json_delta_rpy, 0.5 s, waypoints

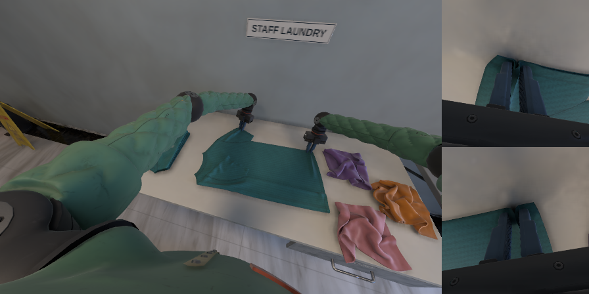R 890 -327 816, -26 -1 -97, 5 -100 0, 11. L 973 116 816, -21 12 -97, -48 -88 0, 11. Base. Head 16 49. Camera 142 19 1586, 62 18 -76, 28 -96 0

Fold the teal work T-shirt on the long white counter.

{"right": {"position": {"x": -0.9, "y": 8.4, "z": -2.6}, "rotation": {"roll": 0.1, "pitch": 0.1, "yaw": -0.2}, "grip": 0.00}, "left": {"position": {"x": -4.5, "y": -7.5, "z": -3.3}, "rotation": {"roll": -0.1, "pitch": 0.1, "yaw": 0.0}, "grip": 0.00}}
